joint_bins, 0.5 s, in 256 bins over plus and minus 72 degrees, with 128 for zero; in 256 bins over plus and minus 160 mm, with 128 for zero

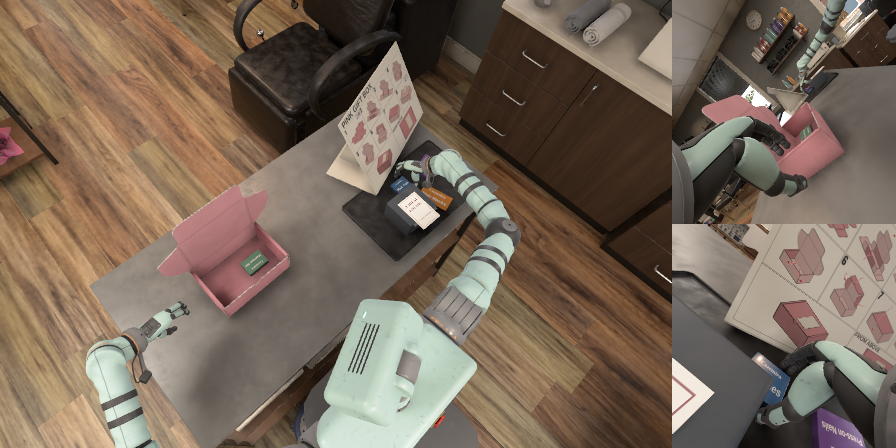R joints 8 78 -4 69 118 -58 -7, 454 -608 18, 1 17 -98, 100 -3 0, 59, tips 13 3 105, 18 75 106, 4 75 105. L joints 47 53 -20 82 141 -88 -37, 538 216 130, 7 -42 -90, -15 89 -43, 40, tips 13 -13 105, 18 -65 105, 3 -65 105. Torso joints 238. Base. Camera 76 171 1252, 30 -35 -89, -70 -71 4

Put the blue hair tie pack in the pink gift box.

128 128 128 128 128 128 128 146 128 133 128 128 124 128 128 121 128 128 128 128 128 128 128 128 125 128 128 128 128 128 128 128 128 128 128 128 128 128
